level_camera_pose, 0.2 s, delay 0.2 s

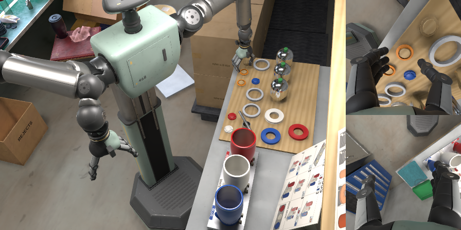R -311 932 602, -1 100 1, 78 0 62, 126, tips 0 -75 145, 23 74 147, 0 74 147, -23 74 147. L 241 1446 1547, -1 100 -1, 95 1 31, 65, tips 0 42 145, 23 -40 147, 0 -40 147, -23 -40 147. Base. Camera 2300, -10 76 64, 99 12 0
R422733401499600501578500562126t500500500i500500500m500500500r500500500 L560862637499600499595501531065t500500500i500500500m500500500r500500500 B500500500

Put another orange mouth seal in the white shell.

L561870637500600499595501531066t500501500
